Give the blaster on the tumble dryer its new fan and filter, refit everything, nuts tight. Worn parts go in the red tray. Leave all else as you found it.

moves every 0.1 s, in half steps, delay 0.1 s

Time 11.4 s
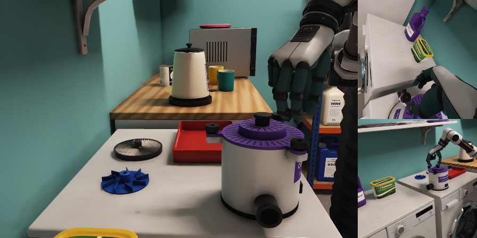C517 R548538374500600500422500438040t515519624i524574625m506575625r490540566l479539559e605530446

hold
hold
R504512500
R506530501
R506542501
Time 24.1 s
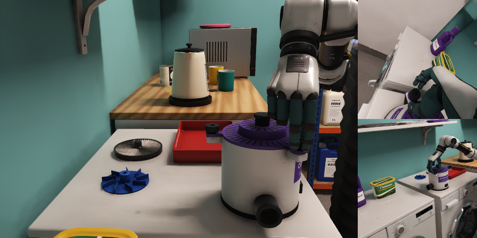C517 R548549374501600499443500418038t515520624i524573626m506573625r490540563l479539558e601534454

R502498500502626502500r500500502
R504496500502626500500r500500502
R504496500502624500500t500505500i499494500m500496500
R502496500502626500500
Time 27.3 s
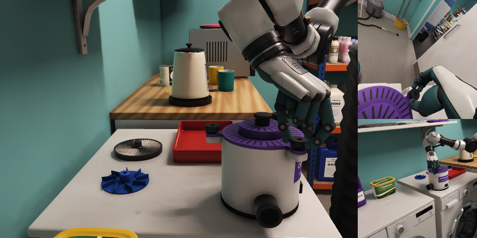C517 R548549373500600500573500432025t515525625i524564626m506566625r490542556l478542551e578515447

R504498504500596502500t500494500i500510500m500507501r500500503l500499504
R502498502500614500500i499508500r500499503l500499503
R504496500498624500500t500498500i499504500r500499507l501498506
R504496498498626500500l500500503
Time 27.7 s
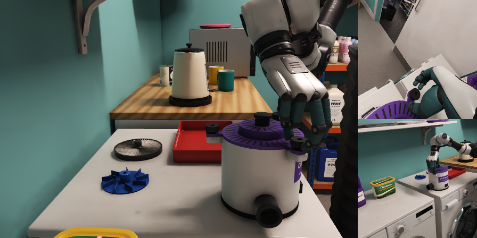C517 R548549374500600500512500401038t515520625i524573626m506572626r490541560l478540555e585528457

R504496498500626500500l500500503
R502496500500626500500r500500502l500500502
R502496500502626502500r500500502
R502498502502626502500r500500502
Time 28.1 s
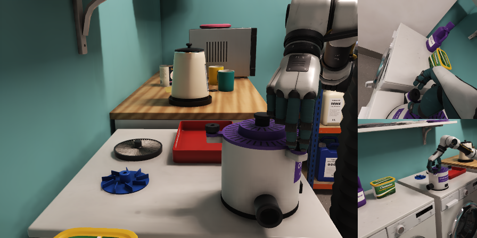C517 R548549374501600499435500424038t515520625i523573626m506572626r490540565l478540558e603534453

R502498500502626502500l501500501
R502496500502626500500t500506500i500494500m500494500
R504496498502626500500
R504496500502624500500t500506500i500494500m501494500
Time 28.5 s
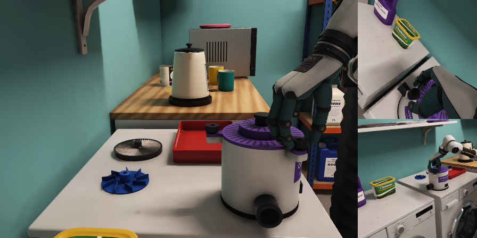C517 R548549374501600499400501496029t515524625i523569626m506568626r490540566l479540559e611527440

R504496500504612502500t500505500i500494500m501494500
R502494502502592502500t500505500i500494500m500499500
R504494502502556500500t500505500i500499500m500499499
R504494504500524500500t501505499i500496499m499494498
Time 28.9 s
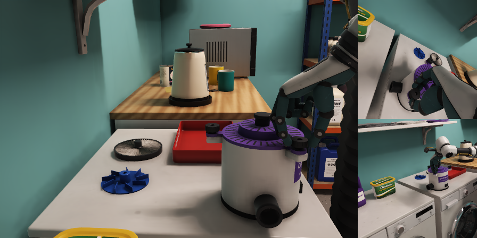C517 R548549373500600500416500555023t514528625i524565626m507567626r490540566l479540559e608514429

Rt502509497i499494498m500492497r500500497l500500498
Rt501510497i499493498
R504496502500500500500t501512496m500493497r500500497l501500497
Rt501513496i498493497r500500497
Rt501515495i498492497m499492497l501501498
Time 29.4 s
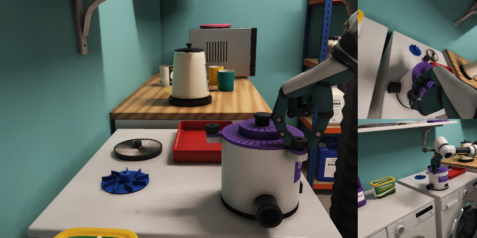C517 R548549374500600500418500557021t516529624i524564626m507565625r490540562l479540556e608514429

R504494500500482500500t501514496r500500497l500500498
R504494500500454500500l500500498
R504494502500420500500t500514496i499492498r500501497l500500498
R504494502500394500500t500512497i499493498m500493498l500501498
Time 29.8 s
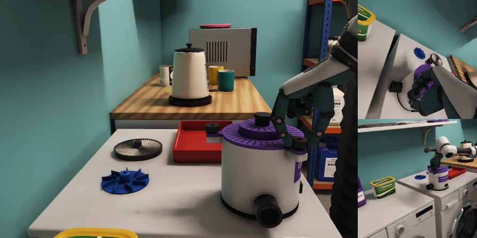C517 R548549373500600500406500533021t516529624i524564625m506565625r490540559l479540553e610520433

R504494502500380500500t500514496i499492498r500501498l500501498
R504494500500374500500r500501498
R502494500498374500500t499514496l500501499
R502494500498374500500t499513496m500492497r499501499
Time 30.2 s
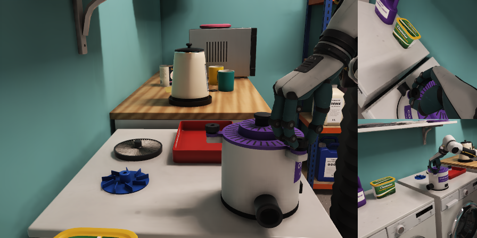C517 R548549374501600501410501456021t516529624i524564625m506565626r490542557l478541551e609532446

R502494500498372500500
R504494500498374500500
R504494500498372500500
R504494500498372500500
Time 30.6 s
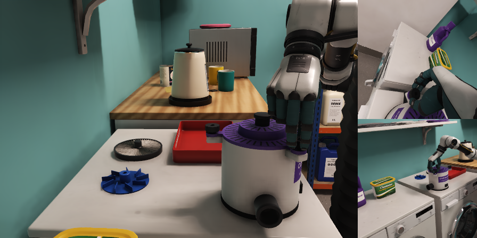C517 R548549374500600501472501404021t515529624i524564625m506564626r490542556l478542551e594533456

R504494500500374500500
R504494500500372498500
R504494500498382498500
R502492500498396498500
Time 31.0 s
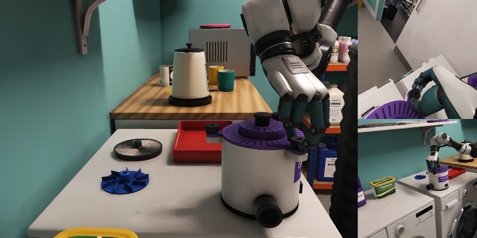C517 R548549374499600501551501414021t515528624i524563625m506564625r490542556l478542551e580521452

R504492500498424498500t500508498i499497499m500497499
R504494500500460500500t500501500i500501500m500501500
R504494500500504500500t500498500i500502500m500503500
R504494500500546500500t499497500i500504500m500505500
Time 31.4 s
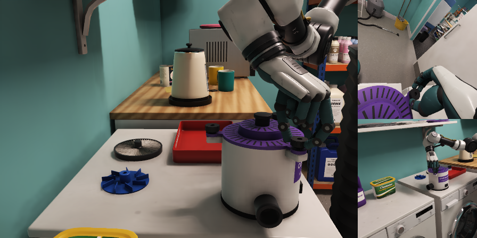C517 R548549373500600500576500435024t515526625i524565625m506565625r490542556l478542551e578514446

R502496502500582500500t499493500i500509500m500508500r500499502l500499501
R504498502500608500500t500493500r500499504l500500503
R504498502500620502500t500497500l500499504
R504496500500626500500i500501500r500499506
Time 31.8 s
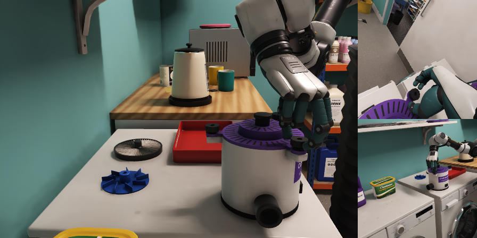C517 R548549374500600501523501403039t515519625i524573625m506573625r490541560l478541554e584527457

R504496498500626500500l501498504
R502498498500626502500t500501500r500499505
R502498500500626502500r500500502l501499503
R502496502500628502500r500500501
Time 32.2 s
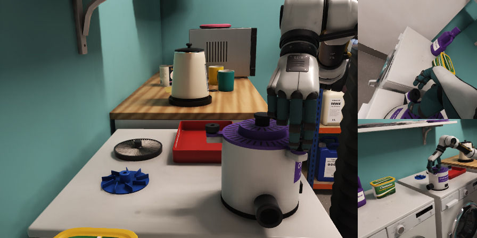C517 R548549373501600500443500418038t515520625i524573625m506573625r490540565l479539558e601534454

R504496502502626502500
R504498500502626500500l500500501
R504498498502624500500t500506500i500495500m500495500
R502496500502626500500
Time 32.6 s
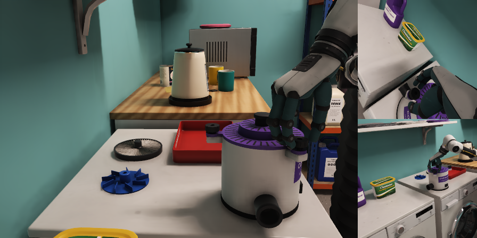C517 R548549374501600499401501486035t515522625i524572625m506572626r490540566l478539559e611529442

R502496500504618502500t500505500i500495500m500495500
R502494502504604502500t500505500i500495500m500495500
R504494502502576502500t500505500i500495500m500495500
R504494504500540500500t500505500i500495500m500497500
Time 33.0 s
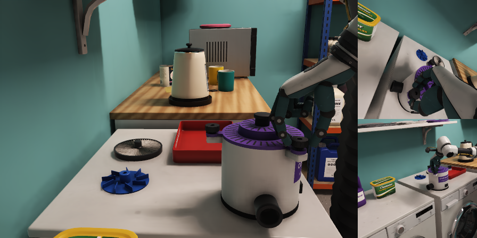C517 R548549373499600500414499552023t515528625i524566626m506566626r490540566l478539560e608515430

Rt501503499i499498499m500498499
R504496502t501508498i499496499m500495498r500500499l501500498
R504496502500500500500t502514496i498494498m500493497r500500497
Rt501514496i499493498l501500497
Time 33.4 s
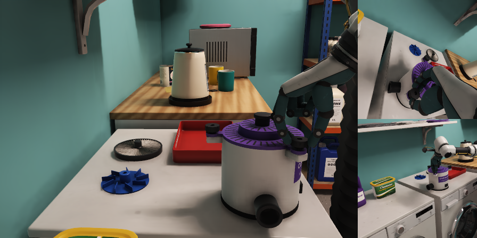C517 R548549374500600500417500556021t515529625i524565626m506565626r490540564l479539558e608514429

R504496502500496500500t501515496i499492498m500492497r500500497
R504496500500470500500r500500497l501500497
R502496500500438500500
R504496500500404500500r500500497l500500498
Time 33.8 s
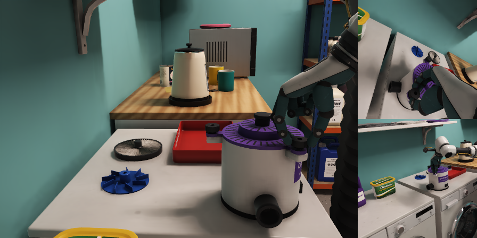C517 R548549374500600500409500541020t515529624i524565626m506565625r490540561l479539555e609518432

R504496500500384500500l500500498
R502496500500376500500r500501497l500501498
R502496500500374500500
R502496500498374502500
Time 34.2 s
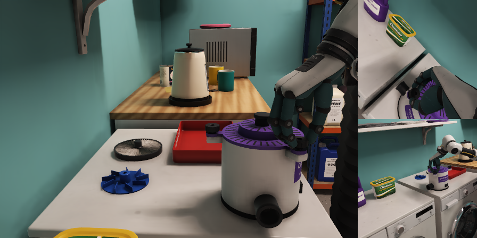C517 R548549374501600501406501465020t515529625i524565626m506565625r490540558l479540553e610531445

R504496500498374502500r500501499l500501499
R504496500500374500500
R504496498500374500500
R504496498500374500500r500501499l500501499
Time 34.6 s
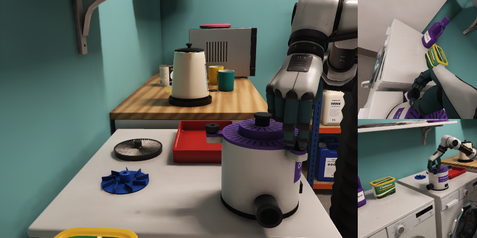C517 R548549374499600501463501407020t515529625i524564626m506564625r490541557l478541552e596533456

R504494500500374498500
R504494500500372498500
R506496501498378498500r499502499
R506494501498390498500
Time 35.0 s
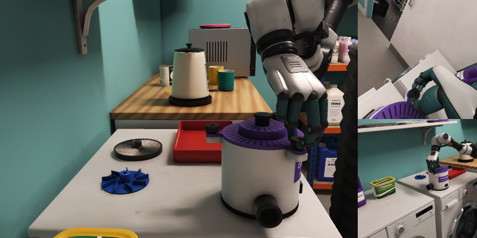C517 R548549374499600501543501410020t515529625i524564626m506564625r490542556l478542551e581523454

R506494501498408498500t501512497i499494499m500495499r500501500
R506494501500442500500t500504499i500498499m500498499r500499500
R506494501500480500500t500499500i500501500m500501500
R506496501500526500500t500497500i500504500m500504500r500499500
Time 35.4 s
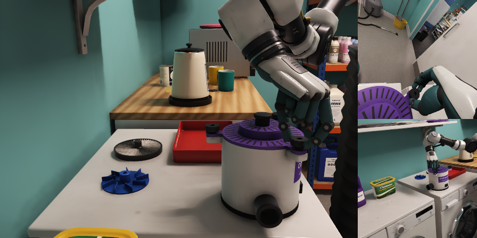C517 R548549373500600500577500436023t515527625i524564625m506564625r490542556l478542551e578513446

R504496502500564500500t500496500i500506500m500506500
R504498504500596500500t500493499i500508500m500508500r500499504l500498504
R502498502500616500500l500499503
R504498500498624500500t500498500m500503500r500499507l501498505
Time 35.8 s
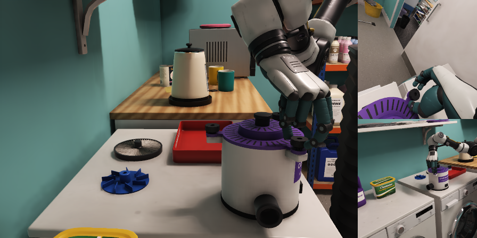C517 R548548374500600501533501405038t515520624i524573626m506572625r490541559l478540554e582525456

R504496498500626502500l501500503
R504496500500626502500l500500503
R502496498500626502500t500501500r500500502l500500502
R502498500500626500500r500500502
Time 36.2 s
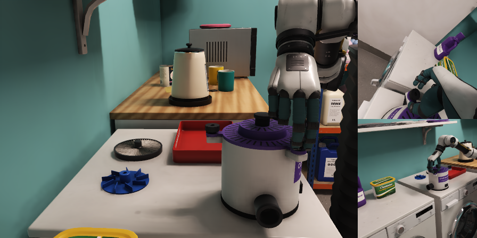C517 R548548374500600500452500412038t515520625i524573626m506573625r490541564l478540557e599534455

R502498500502626500500l500500501
R502498502502626500500r500500501l500500501
R504496500504626502500t500506500i499494500m500495500l501499502
R504496500504624502500l501499501
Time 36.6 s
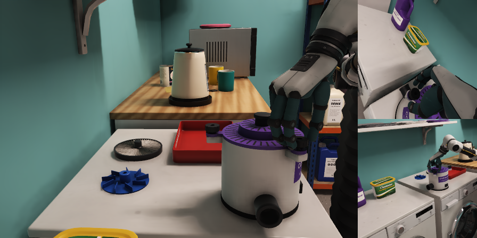C517 R548549374501600499403501476035t515522625i524572626m506572625r490540566l478539559e611530443

R504496498502622502500t500505500i500494500m500495500
R502496500502612502500t500505500i500494500m500495500
R502494502502592500500t500505500i500494500m500495500
R502494504502558500500t500505500i500499500m500499500
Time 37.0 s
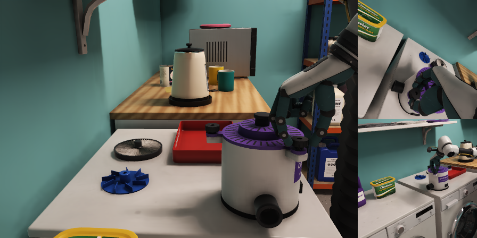C517 R548549373500600500412500547023t515528625i524565626m506567626r490540566l479539559e609516430

R504494504t500503499i499497499m500497499
Rt501509497i499495498m500495498r500500498l500500498
Rt501515495i499492498m500493497r500500497
Rr500500497l501500497
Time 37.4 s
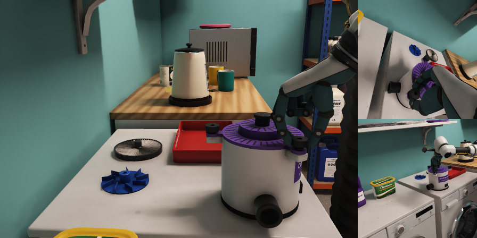C517 R548549373500600500418500557021t515529624i524564626m506565625r490540564l479539558e608514429

R504494502500488500500t501515496i499491498m499493498r500500497
R504494502500466500500r500500497l501501497
R504496500498434500500m500493497r500500497
R504496500498404500500t500513497i498493498m500495498r500500497l500500498
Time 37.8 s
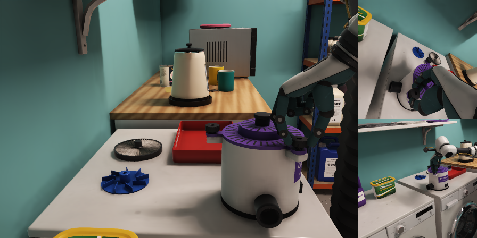C517 R548549373500600500408500539021t516529624i525564626m506565625r490540560l479540555e609519432

R504496500500386500500t500511497r500501497l500500498
R502496502500376500500l500500498
R502496500500376500500t500512497i499492498m500494498r500501498l500501498
R502496500500376502500t500514496i499491497
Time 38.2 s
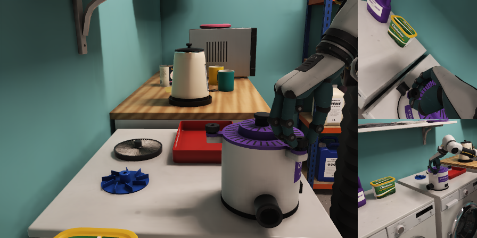C517 R548549374501600501407501463021t516529625i524565626m506565625r490541557l479540552e610531445

R504494500498388502500r499501499l500501499
R504494500498410500500t500514496i499492498l500501499
R504494500498440500500t500507498i499496499m500497499
R504494500500468500500t501500500i499500500m500499500r501499500l500499500
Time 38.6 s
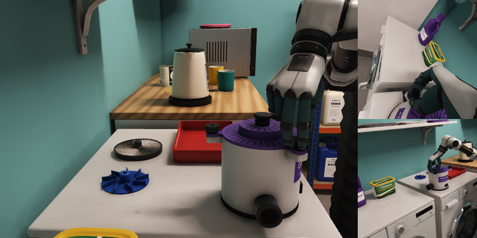C517 R548549374500600500446500416021t516528625i524564626m506565625r490542556l478541551e601534454

R504496500500502500500t500498500i500502500m500502500
R504496500500534500500t500496500i500504500m500504500
R504496500500568500500t500492500i500509500m500509500r500499502l501500502
R504496500500596500500t500494500m500507500r499500504l501499503
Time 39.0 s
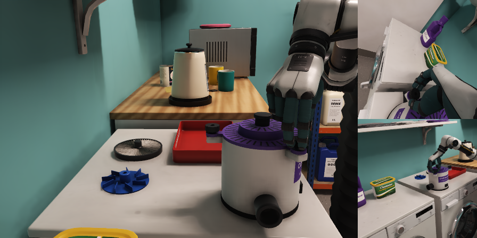C517 R548548374500600500433500426031t516523625i524569626m506570626r491541557l478540552e604534452

R502498500500614500500t499497500i500504500m500504500r499499503l501499506
R502498500500624500500r500500506l500499505
R502496500502624500500t499507500i500493500m500494500r500500506l500500505
R502496502502626500500
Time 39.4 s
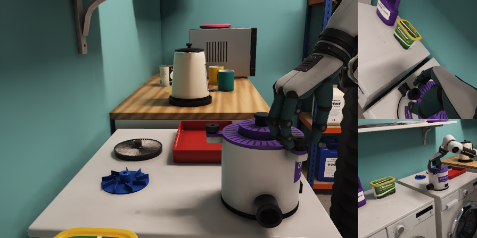C517 R548549373501600499400501494035t515522625i524572626m506572626r490540564l479539558e611527440

R502494502502612502500t500506500i500493500m500494500
R502494502502590502500t500505500i500493500m500494500
R502494504502560502500t500505500i500498500m500494500
R504496504500530500500t500505500i500499499m500499499
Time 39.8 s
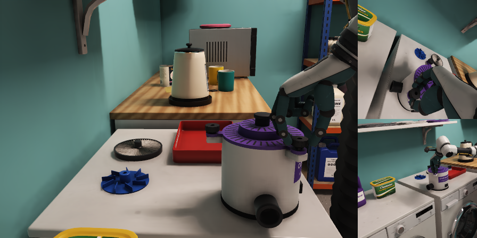C517 R548548373500600500415500553023t515528625i524565626m506566626r490540566l479539560e608515429

Rt501506498i499495498m500497498
R504496502t501511496i499491498m500495497r500500497l500500498
Rt502515495i498489497m500491497l501500497
R502496502500496500500m500492497r500500497
R504496502500478500500r500500497l501501497
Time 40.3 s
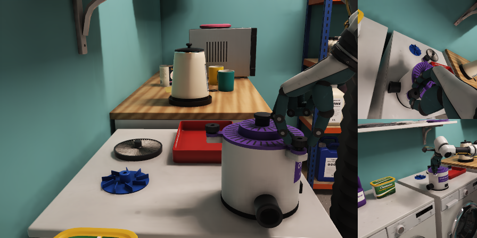C517 R548548373500600500418500557021t515529624i524564626m506565625r490540563l479539557e608514429

R504496500500452500500m500494498r500500497
R504496500500418500500t501515496r500500497l500500498
R504496500500392500500r500500497l500500498
R504496502500378502500
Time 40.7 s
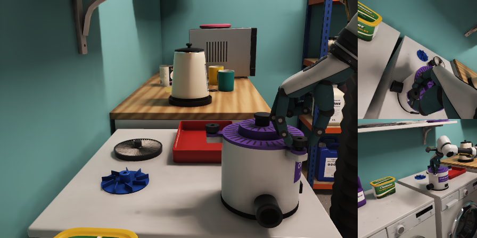C517 R548549374501600500403501523021t515529624i524564626m506565625r490540560l479540554e611524437

R504496500500376502500r500501498l500501498
R504496500500376502500
R502496500500376500500
R502496500500374500500r499501499l500501499
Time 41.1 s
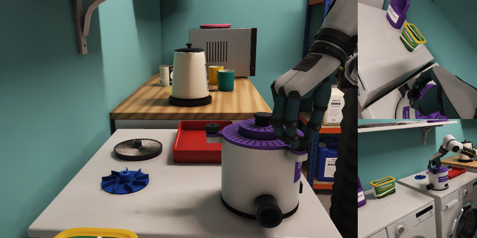C517 R548548374500600500417500445020t515529624i524564626m506565625r490541558l479541552e606533450

R502496500500378500500
R504494500498398500500
R504494500498424498500i499491498r500501499
R504492500500456498500
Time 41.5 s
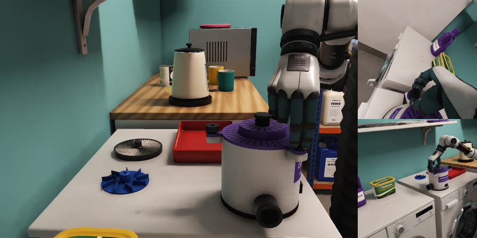C517 R548548374499600500476500403021t515529624i524564626m506565625r490542557l478542552e592532457

R504490500
hold
hold
hold
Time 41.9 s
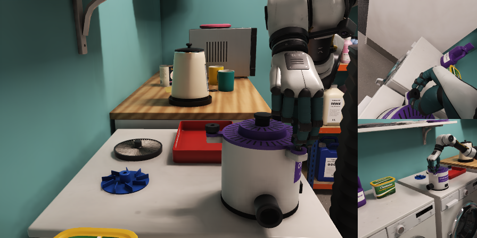C517 R548548374500600501489500401021t514529624i524564626m506565625r490542556l478542551e590531457

hold
R502490500
R502482500
R502472500
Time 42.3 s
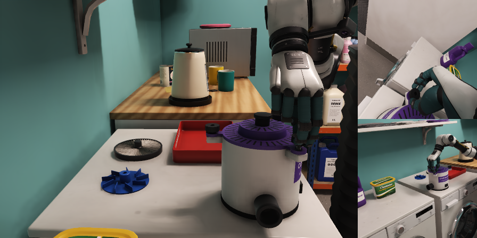C517 R548547374500600500489500401020t514529624i524564626m506565625r490542556l478542551e590531457

R502466504
R496456518500498500500
R487450535
R468452559
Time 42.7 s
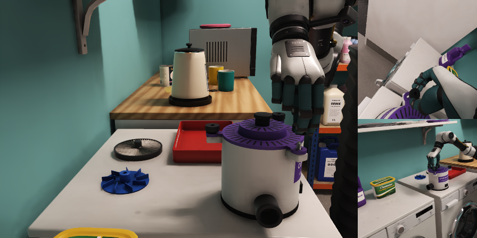C517 R547540375500600500489500401020t514529624i524564626m506565625r490542556l478542551e586529458

R452462578
R437478588
R431490592500502500500
R427504587500510500500
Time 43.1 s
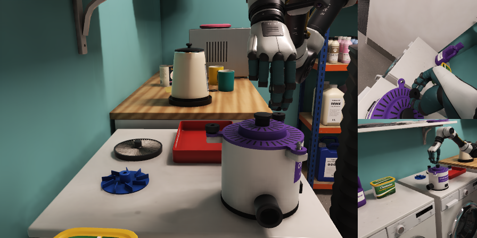C517 R537535390500600500490500401020t514529624i524564626m506565625r490542556l478542551e571525476

R432512578500520500500
R439516564500530500500
R451516551500538500500
R460516540498540500500
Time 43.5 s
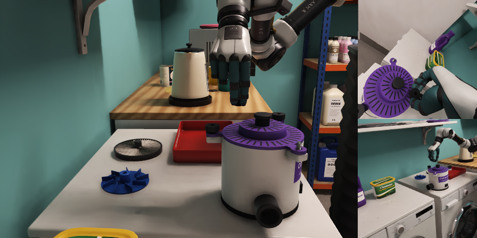C517 R524538404500600500475500403020t514529624i524564626m506565625r490542556l478542551e562519495

R464518535500540500500
R465520533500540502500
R465522533500540502500
R465524533500540500500
